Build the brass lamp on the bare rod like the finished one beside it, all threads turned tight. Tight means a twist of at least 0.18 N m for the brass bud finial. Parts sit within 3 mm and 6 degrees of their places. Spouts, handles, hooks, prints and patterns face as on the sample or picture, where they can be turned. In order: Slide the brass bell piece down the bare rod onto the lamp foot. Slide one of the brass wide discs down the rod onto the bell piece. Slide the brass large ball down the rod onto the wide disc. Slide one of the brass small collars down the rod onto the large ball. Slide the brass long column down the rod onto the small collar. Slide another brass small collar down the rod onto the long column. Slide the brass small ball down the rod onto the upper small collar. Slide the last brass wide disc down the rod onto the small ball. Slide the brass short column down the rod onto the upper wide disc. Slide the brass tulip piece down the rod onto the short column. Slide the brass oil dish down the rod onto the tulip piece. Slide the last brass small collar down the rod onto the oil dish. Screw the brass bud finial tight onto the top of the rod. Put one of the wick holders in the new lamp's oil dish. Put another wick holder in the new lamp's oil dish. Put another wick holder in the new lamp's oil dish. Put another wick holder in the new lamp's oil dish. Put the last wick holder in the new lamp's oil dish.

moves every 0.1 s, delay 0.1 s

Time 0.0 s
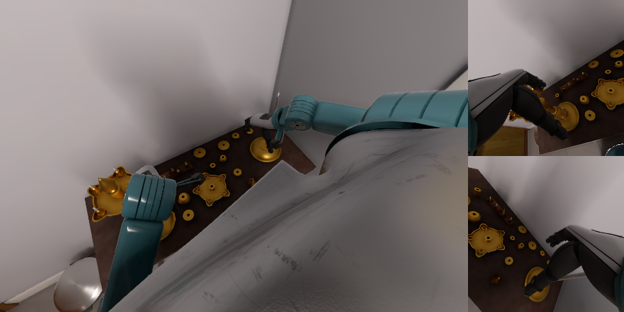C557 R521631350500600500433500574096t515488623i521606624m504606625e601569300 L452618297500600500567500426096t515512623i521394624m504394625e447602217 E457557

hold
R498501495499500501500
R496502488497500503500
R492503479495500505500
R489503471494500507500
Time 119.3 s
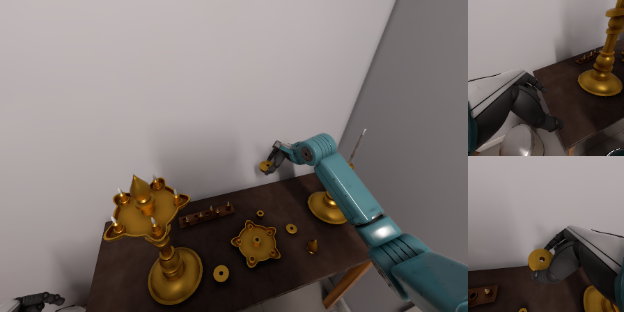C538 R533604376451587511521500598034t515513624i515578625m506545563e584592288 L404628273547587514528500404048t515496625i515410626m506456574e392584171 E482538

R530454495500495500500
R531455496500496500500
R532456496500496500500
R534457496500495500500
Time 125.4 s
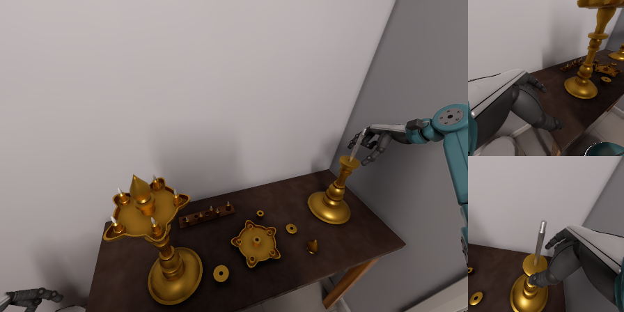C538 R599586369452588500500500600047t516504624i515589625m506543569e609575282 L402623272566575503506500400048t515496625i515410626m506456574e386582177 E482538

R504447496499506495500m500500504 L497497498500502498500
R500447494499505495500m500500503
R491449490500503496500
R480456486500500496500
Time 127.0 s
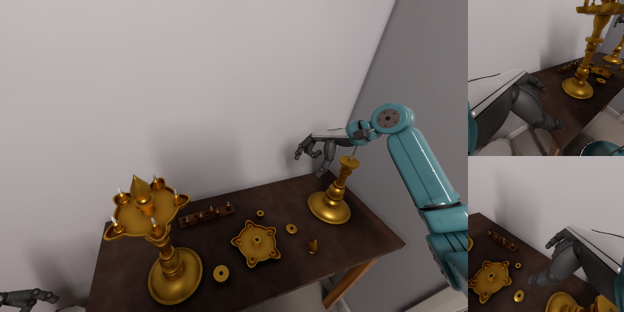C538 R551595355463591479451500587047t516504624i515590625m506543574e599585284 L401622272567574502504499400048t515496625i515410626m506456574e386582178 E482538

R469545502500485501500
R471546502500486500500
R473547504500486500500
R475548505501486499500
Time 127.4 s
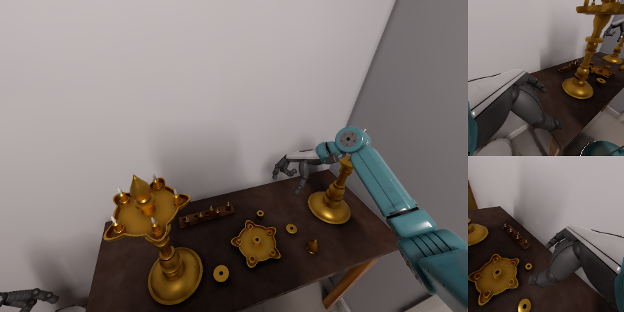C538 R538614356468590471433500574047t516504624i515590625m506543574e589590287 L401622272567574502504499400048t515496625i515410626m506456574e386582178 E482538

R477549507502486499500
R479549508502487499500
R483545508502489499500
R488540508502491498500
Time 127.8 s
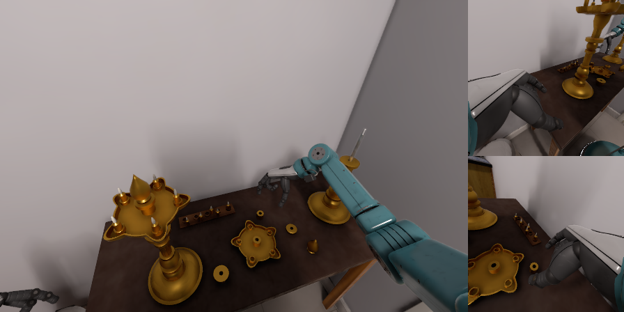C538 R529635359475591467420500560047t516504624i515590625m506543574e577590293 L401622272567574502504499400048t515496625i515410626m506456574e386582178 E482538

R493530507502493498500
R496520505501495499500
R498510502
hold
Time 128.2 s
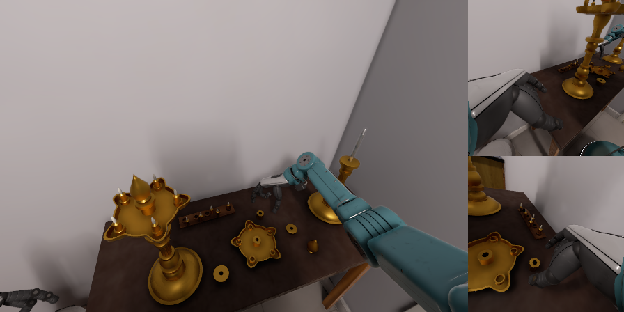C538 R527644361479592466416500554047t516504624i515590625m506543574e570588298 L401622272567574502504499400048t515496625i515410626m506456574e386582178 E482538

hold
hold
hold
R501500501
hold
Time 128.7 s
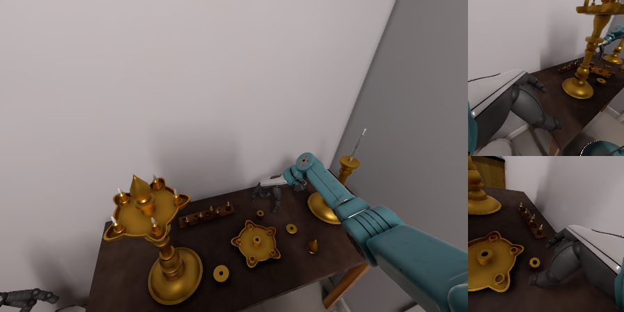C538 R527644361479592467416500554047t516504624i515590625m506543574e570588298 L401622272567574502504499400048t515496625i515410626m506456574e386582178 E482538

R500500501
hold
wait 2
R499504499t499505500i500495500
R498508498
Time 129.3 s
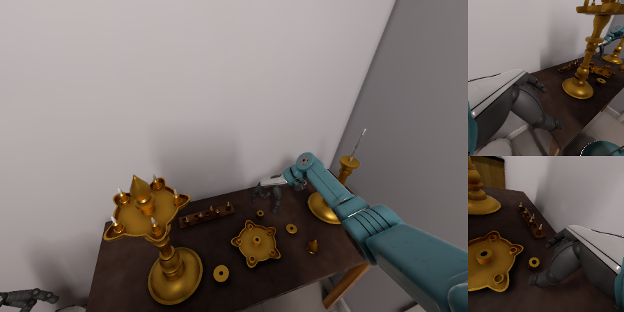C538 R527644362479592467416500554047t516504624i515589625m506543574e569587298 L401622272567574502504499400048t515496625i515410626m506456574e386582178 E482538

R497510498t500505500i500495500
R497509498t500504500i500495500
R498508498t500504500i500495500
R498508498t500504500i500495500
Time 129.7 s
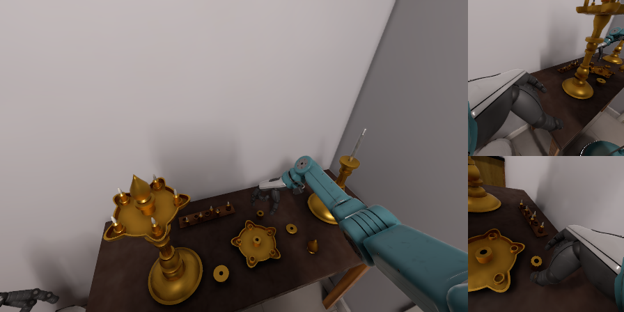C538 R526648361479592467416500554037t515510624i515582625m506543574e568588298 L401622272567574502504499400048t515496625i515410626m506456574e386582178 E482538

R498507499t500504500i500495500
R498506499t500503500i500495500
R498505499t500503500i500495500
R498505499t500504500i500495500
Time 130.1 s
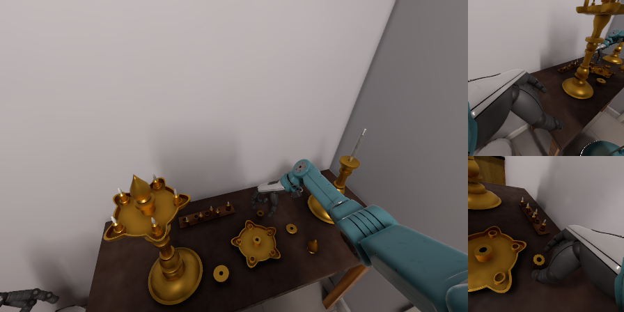C538 R525651360479592467416500554030t515514624i515576625m506543574e567588298 L401622272567574502504499400048t515496625i515410626m506456574e386582178 E482538

R499505499t500504500i500495500
R499504499t500504500i500495500
R499503499t500504500i500495500
R499502499t500504500i500495500
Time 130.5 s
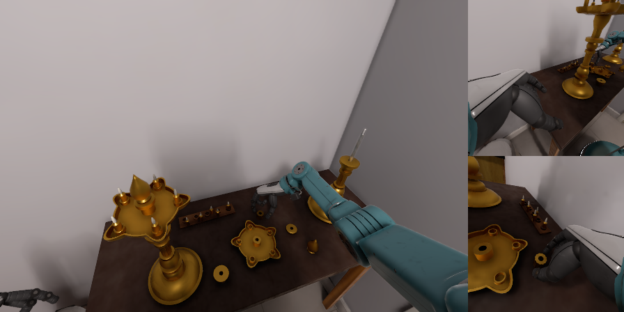C538 R525653360479592467416500554023t515519624i515570625m506543574e566588298 L401622272567574502504499400048t515496625i515410626m506456574e386582178 E482538

R499502499t500505500i500495500
Rt500505500i500495500
Rt500505500i500495500
Rt500505500i500495500
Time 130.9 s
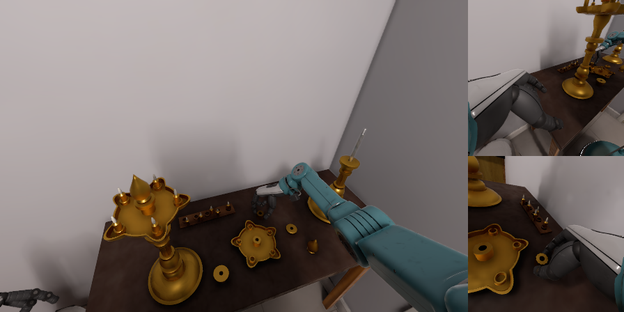C538 R525654359479592467416500554014t515524624i515565626m506543574e565588298 L401622272567574502504499400048t515496625i515410626m506456574e386582178 E482538

Rt500505500i500494500
Rt500502499i500497499
Rt500507498i501493497m500500499
Rt501512497i502488496m500500497
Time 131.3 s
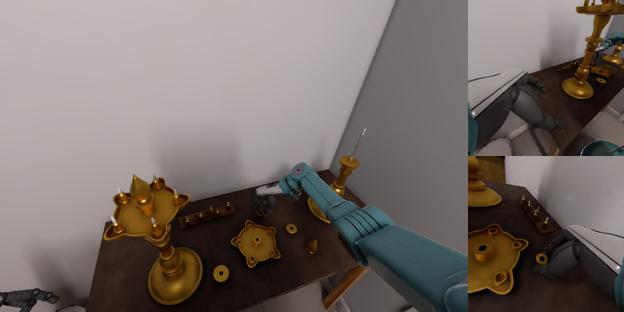C538 R525654359479592467416500554011t515526625i515562626m506543574e566588298 L401622272567574502504499400048t515496625i515410626m506456574e386582178 E482538

Rt501514497i502487496
Rm500500497
Rm500500497
Rm500500497
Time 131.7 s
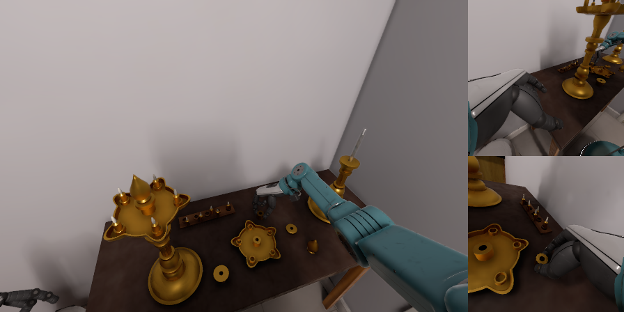C538 R525654359479592467416500554010t515527624i515561625m506544570e566588298 L401622272567574502504499400048t515496625i515410626m506456574e386582178 E482538

Rm500500497
hold
Rm500500497
R500498500
R500494500m500500497
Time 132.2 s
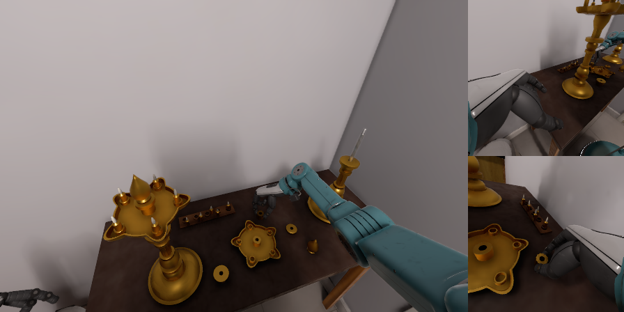C538 R525653359479592467416500554010t515527624i515561625m506544566e566588298 L401622272567574502504499400048t515496625i515410626m506456574e386582178 E482538

R501487501500501500500
R502479502500502500500
R504468502501504500500m500501498
R506459502500505500500
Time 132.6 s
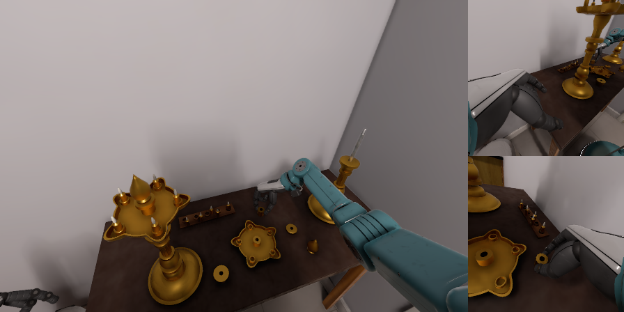C538 R525645360478592468417500556010t515527624i515561625m507544564e571590295 L401622272567574502504499400048t515496625i515410626m506456574e386582178 E482538

R509451503500507500500
R511447504500508500500
R513447504500508501500
R515446504499508501500
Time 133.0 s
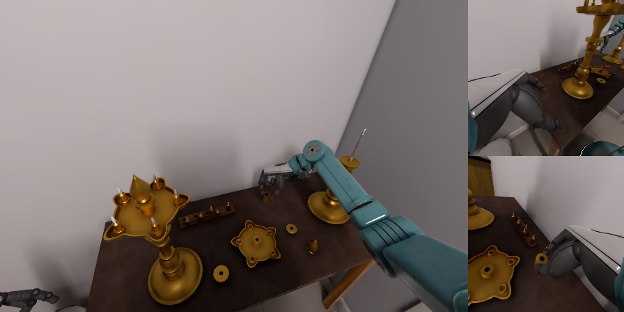C538 R530623362475592471424500565011t515527624i515561625m507545562e580589294 L401622272567574502504499400048t515496625i515410626m506456574e386582178 E482538

R518447504499508500500
R520448505500509500500
R523449505500509500500
R525449505500509500500
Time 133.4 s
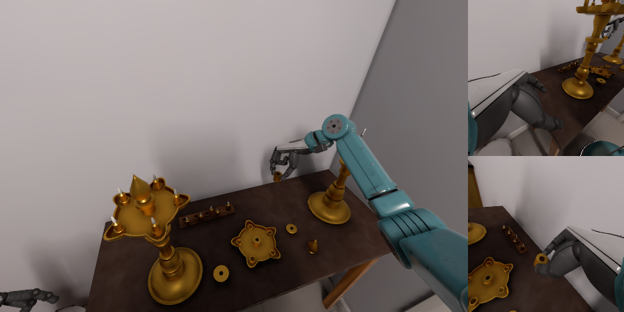C538 R538601363471592474433500574011t515527624i515561625m507545562e587583295 L401622272567574502504499400048t515496625i515410626m506456574e386582178 E482538

R527450505500510500500
R529452504500510501500
R531454504500510501500
R533456505499510500500
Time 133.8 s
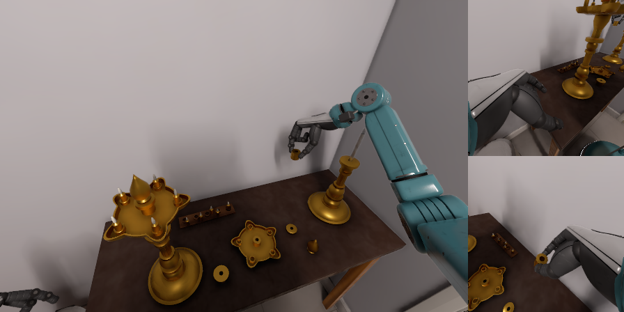C538 R550580365467592479445499583011t515527624i515561625m507545562e593575297 L401622272567574502504499400048t515496625i515410626m506456574e386582178 E482538

R536458505499511500500
R539460505500511500500t502514496
R542463504500511500500
R545467504500512500500
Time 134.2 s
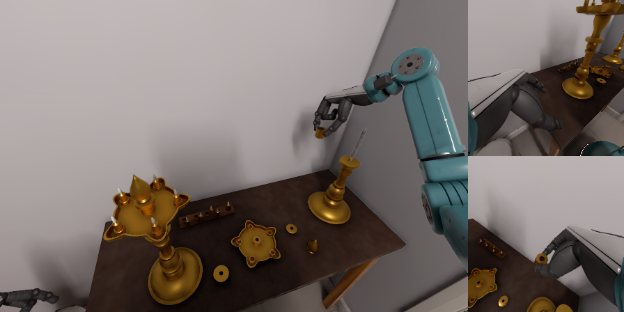C538 R567563367464592484459500591010t515528624i515561625m507545562e599564299 L401622272567574502504499400048t515496625i515410626m506456574e386582178 E482538

R549475505500512500500
R551484505500512499500
R546497503500511499500
R538506502500510500500
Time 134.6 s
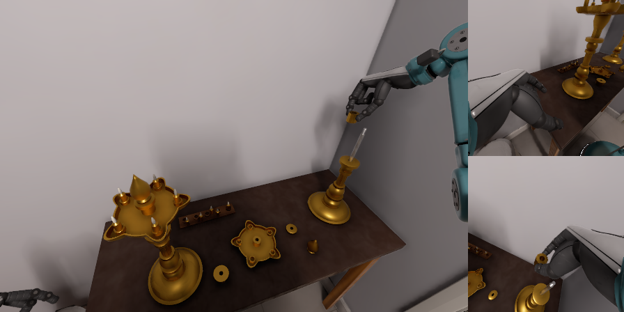C538 R587556369462592490476500597010t515528624i515561625m507545562e606557296 L401622272567574502504499400048t515496625i515410626m506456574e386582178 E482538

R527510501500507500500
R517509501500504499500
R507506500
R502502500
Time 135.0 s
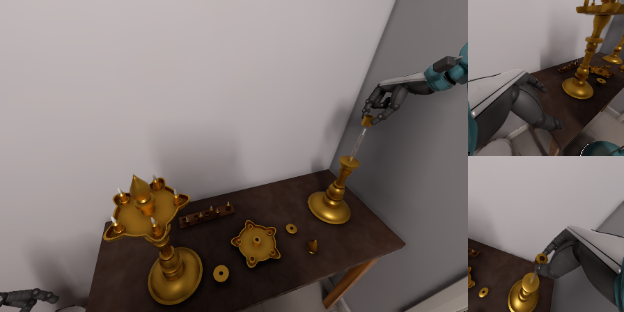C538 R595560370462592493482500598010t515528624i515561625m507545562e609558293 L401622272567574502504499400048t515496625i515410626m506456574e386582178 E482538

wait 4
R499500500
hold
R499500500
hold
hold
hold
R500501499
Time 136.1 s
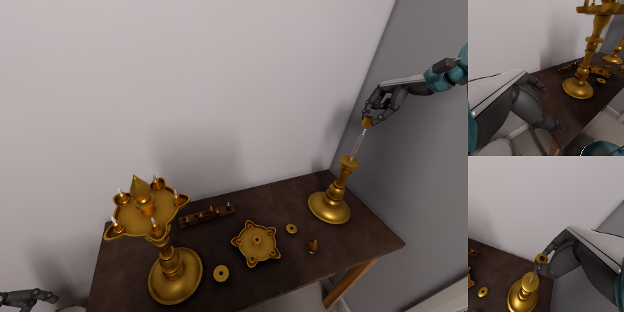C538 R595560370462592493482500598010t515528624i515561625m507545562e609558293 L401622272567574502504499400048t515496625i515410626m506456574e386582178 E482538

R500503499
R500505500
R500505500
R500506500
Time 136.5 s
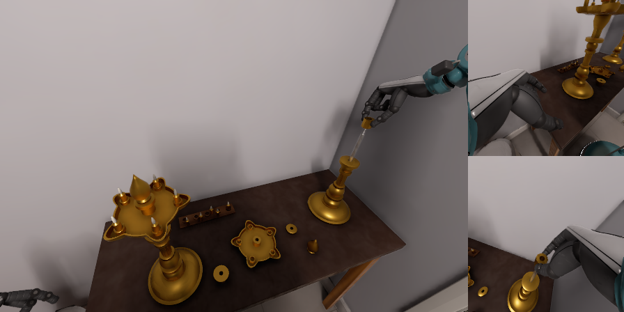C538 R595562370462592493482500598010t515528624i515561625m507545562e609559292 L401622272567574502504499400048t515496625i515410626m506456574e386582178 E482538

R500506500
R500505500
R500503500
hold
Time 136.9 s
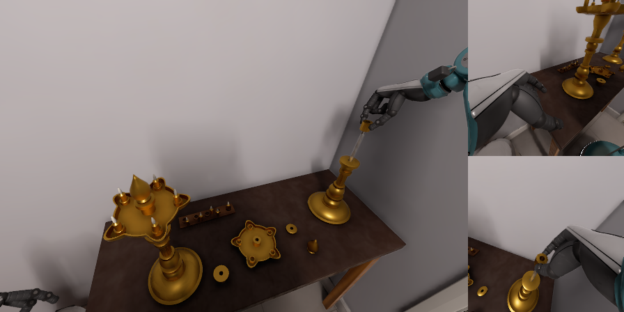C538 R595564369462592493482500598010t515528624i515561625m507545562e609560292 L401622272567574502504499400048t515496625i515410626m506456574e386582178 E482538

hold
hold
R500504500
R500509500
R500513500
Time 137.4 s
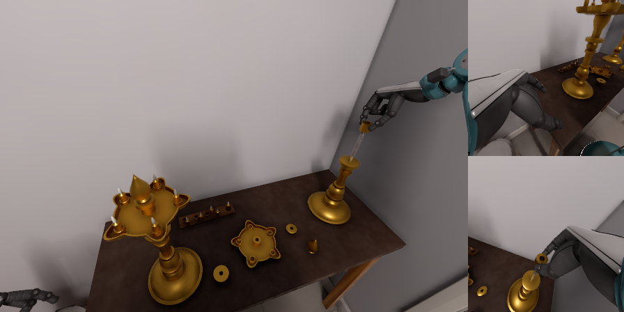C538 R595565370462592493482500598010t515528624i515561625m507545562e609561291 L401622272567574502504499400048t515496625i515410626m506456574e386582178 E482538

R500517499
R500526499
R500534500
R500539500
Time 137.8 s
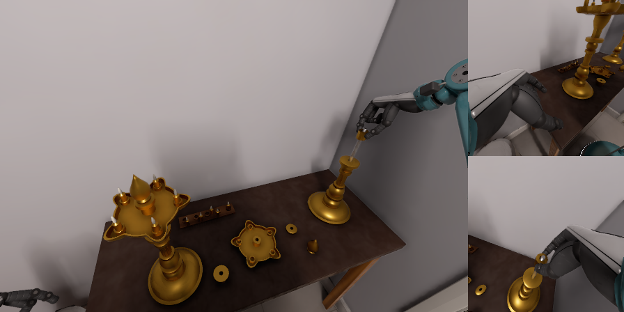C538 R595575369462592493482500598010t515528624i515561625m507545562e609567288 L401622272567574502504499400048t515496625i515410626m506456574e386582178 E482538

R500538500
R500531500
R500523500
R500514500
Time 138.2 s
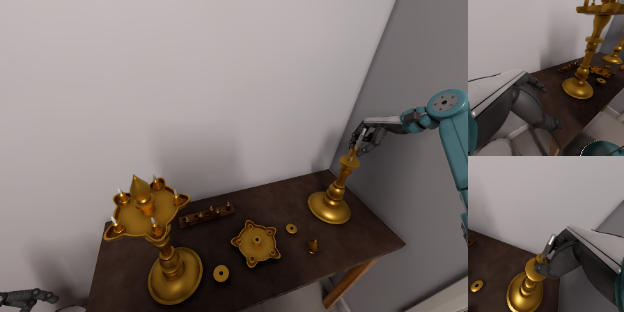C538 R595589369462592493482500598010t515528624i515561625m507545562e608573285 L401622272567574502504499400048t515496625i515410626m506456574e386582178 E482538

R500509500
R500504500
hold
hold
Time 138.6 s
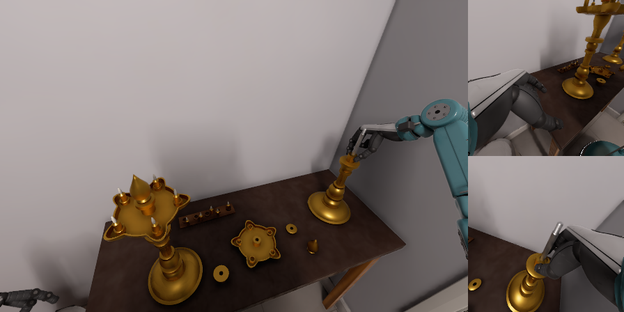C538 R595592369462592493482500598010t515528624i515561625m507545562e608575284 L401622272567574502504499400048t515496625i515410626m506456574e386582178 E482538

Rt501506499i501493498
R500499500t499500500i500499500
Rt500499500i500501500
R501498500t500499500i500502500
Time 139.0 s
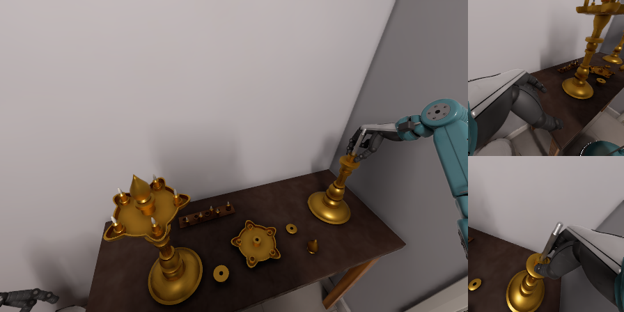C538 R595592369462592493482500598013t515526625i515563626m507545562e608574284 L401622272567574502504499400048t515496625i515410626m506456574e386582178 E482538

R504495501t501499500i500502500
R508491501500501500500t501498500i500503500
R510483500501503500500t500492500i500510500m500499504
R510474498501506499500t500487500i500514500e504493500
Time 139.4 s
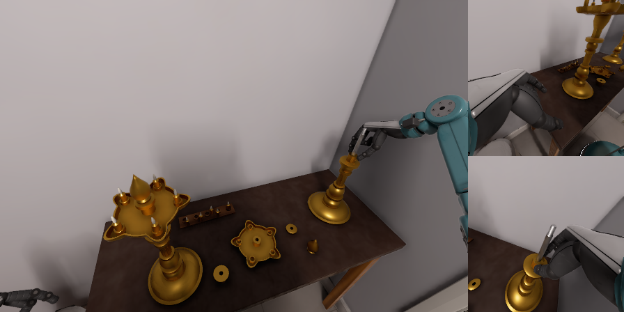C538 R598588370462592494484500599018t515523625i515567626m507545563e609572285 L401622272567574502504499400048t515496625i515410626m506456574e386582178 E482538

R510463496500509497500t500484500i500517500m500500506
R509453495500511497500t500487500i500514500m500500506
R505448495500512497500t500494500m500500506
R496449494500511498500m500499505
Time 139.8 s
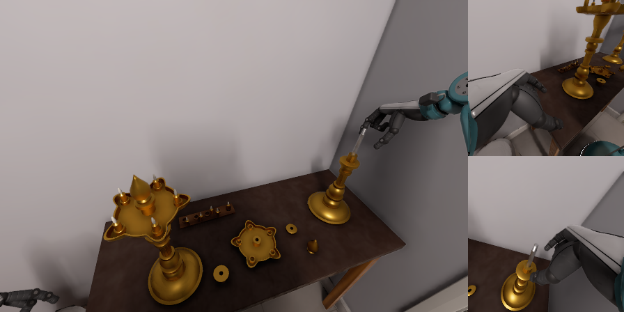C538 R601570368465594500499500600042t515507625i515586626m507544571e612565286 L401622272567574502504499400048t515496625i515410626m506456574e386582178 E482538

R477463493500507500500
R460480491500503502500
R452501490500498503500
R451515489500495504500
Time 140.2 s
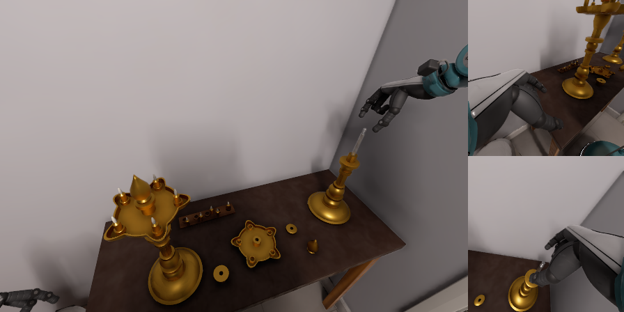C538 R587560365464593502505500600042t515507625i515587626m507543574e611565287 L401622272567574502504499400048t515496625i515410626m506456574e386582178 E482538

R453524488500494504500
R455528487500494504500
R457531486499493504500
R459532484499493504500
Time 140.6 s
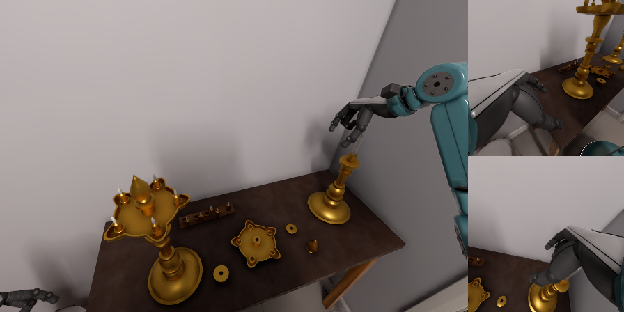C538 R568572359459591498496500600042t515507625i515587626m507543574e606577285 L401622272567574502504499400048t515496625i515410626m506456574e386582178 E482538

R460533483500493503500
R460534482500494503500
R461534482499494503500
R462534481499494503500
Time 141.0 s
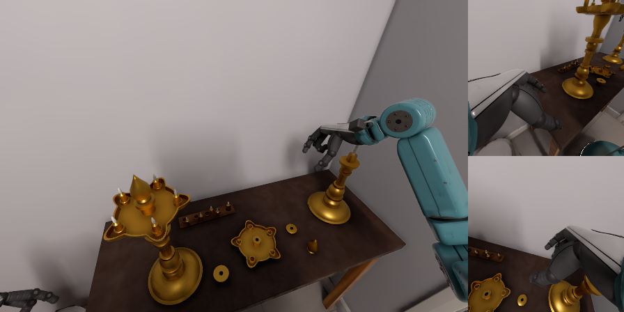C538 R550586352456589494487500599042t515507625i515587626m507543574e600588279 L401622272567574502504499400048t515496625i515410626m506456574e386582178 E482538

R463535480499494503500
R464535478500495502500e484525480
R465535477500495502500
R465535476499496502500
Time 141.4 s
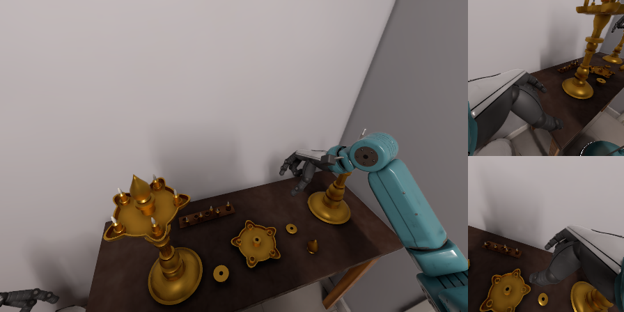C538 R535600342453588490479500598042t515507625i515587626m507543574e594598271 L401622272567574502504499400048t515496625i515410626m506456574e386582178 E482538

R466535476499496502500
R466535475500496502500
R467535473500496501500
R468535472500497501500
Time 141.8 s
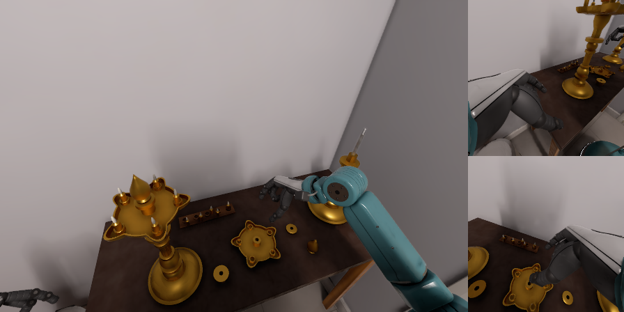C538 R520615332452587487474500596042t515507625i515587626m507543574e588605261 L401622272567574502504499400048t515496625i515410626m506456574e386582178 E482538

R468534471500498501500
R468534471500498500500
R469533470500498500500
R470533469
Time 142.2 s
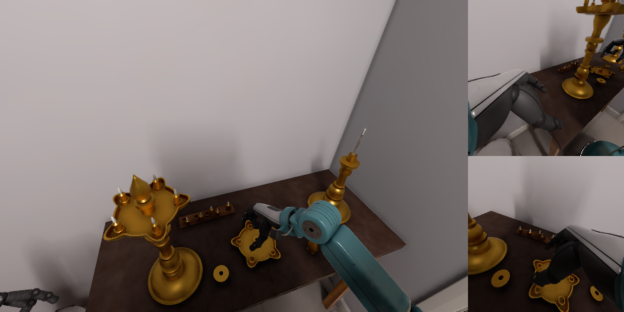C538 R506630319452587485471500596042t515507625i515587626m507543574e581610249 L401622272567574502504499400048t515496625i515410626m506456574e386582178 E482538

R474530471
R478525474
R483519480
R488512487
